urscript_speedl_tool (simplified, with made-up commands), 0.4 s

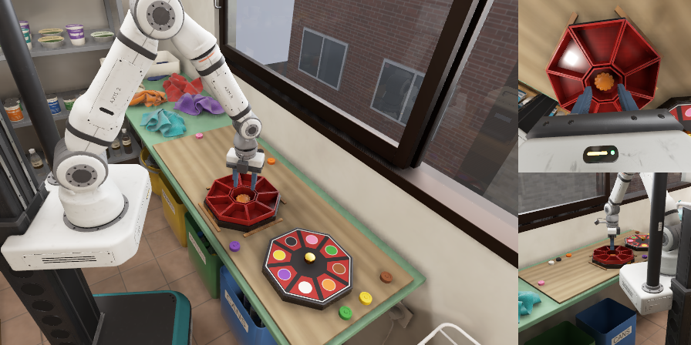R -6 684 830, 0 100 0, 97 0 -23, 48. Base. Camera 1601, 4 61 79, 100 -6 0

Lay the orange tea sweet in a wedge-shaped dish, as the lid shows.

speedl(in_tool([0.194, 0.027, -0.001, 0.00, 0.01, 0.56]), a=5)
rq_move(151)
set_base([0.000, 0.000, 0.000])
